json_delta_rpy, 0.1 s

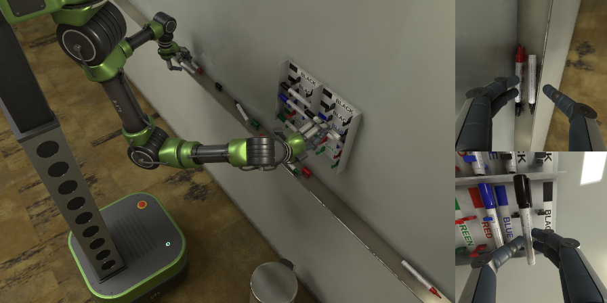R 561 -548 320, 99 -1 10, -10 1 99, 9, tips 0 -18 144, 12 8 147, -12 8 146. L 559 300 43, 54 -1 -84, -84 0 -54, 38, tips 0 28 146, 12 -27 147, -12 -27 147. Base. Camera -121 -1077 1153, 36 55 -75, 82 -57 -2

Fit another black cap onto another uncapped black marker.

{"right": {"position": {"x": 7.8, "y": -0.5, "z": -0.6}, "grip": 0.00}}
